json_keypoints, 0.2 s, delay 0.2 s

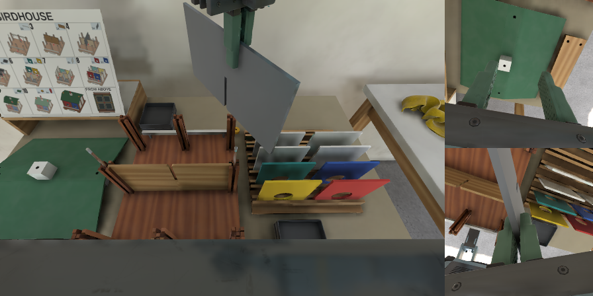R 459 -23 1155, 1 0 -100, 55 -84 1, 6. L 424 410 1103, -1 1 -100, -100 -2 1, 50. Base. Head 0 56. Camera 180 0 1313, 57 0 -82, 0 -100 0
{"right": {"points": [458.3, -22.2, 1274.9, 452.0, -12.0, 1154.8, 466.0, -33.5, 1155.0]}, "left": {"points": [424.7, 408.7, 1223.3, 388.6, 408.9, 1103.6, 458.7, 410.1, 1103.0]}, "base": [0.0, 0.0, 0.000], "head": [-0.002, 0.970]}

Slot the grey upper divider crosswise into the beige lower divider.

{"right": {"points": [414.6, 47.2, 1274.9, 412.5, 56.4, 1154.8, 417.9, 37.2, 1154.9]}, "left": {"points": [424.4, 408.9, 1223.5, 388.4, 409.0, 1103.8, 458.5, 410.3, 1103.2]}, "base": [-0.1, 0.1, 0.000]}
